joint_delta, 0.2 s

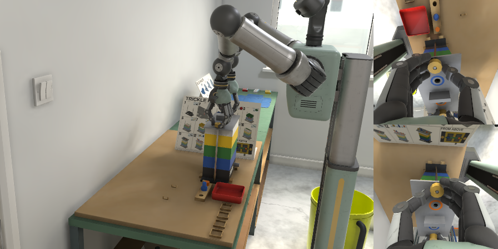R joints 121 27 -110 128 -70 18 1, 397 -99 293, 0 0 -100, -99 -15 0, 24, tips 0 -19 144, 23 17 146, 0 23 147, -23 17 146. L joints 126 28 -116 130 -64 19 -2, 394 111 291, 0 0 -100, 98 -20 0, 25, tips 0 21 145, 23 -18 147, 0 -22 147, -23 -18 147. Torso joints 774. Base. Camera 105 1603 739, 26 -92 -29, -96 -29 4

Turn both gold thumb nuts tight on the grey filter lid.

R487507514499485498765485t500502500i500499500m500493498r500499500 L518494481503522505231485t500499500i500500500m500503499r500500500 B500500500
